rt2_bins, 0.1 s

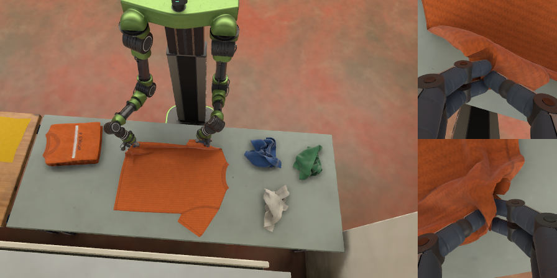R 452 -310 874, -1 0 -100, -19 -98 0, 1, tips 0 -9 143, 12 8 144, -12 9 144. L 425 143 942, -1 0 -100, 28 -96 0, 0, tips 0 5 142, 12 -5 144, -12 -5 144. Base. Camera 1137 192 2599, -40 -1 -91, -6 100 2

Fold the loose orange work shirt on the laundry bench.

0 133 129 129 128 128 129 255 128 128 128 128 128 128 128 128 128 140 128 129 129 127 122 255 128 128 128 128 128 128 128 128 128 128 128 128
